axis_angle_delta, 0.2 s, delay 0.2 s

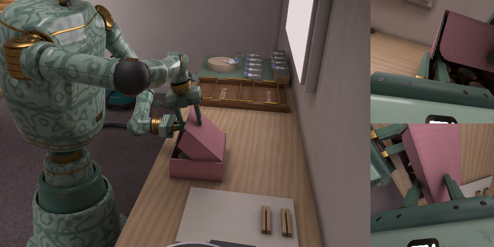R 491 -13 162, 24 0 -97, 97 1 24, 52. L 486 78 105, 100 7 6, 7 -100 4, 13. Base. Camera 672 -1102 726, -16 88 -46, 98 18 0

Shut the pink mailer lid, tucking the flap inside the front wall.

right position: -0.4 0.0 -0.5; rotation: -0.07 -1.00 -0.07 2.1; gripper: 5.1
left position: -5.3 0.4 -0.1; gripper: 1.3
base: 0.0 0.0 0.0
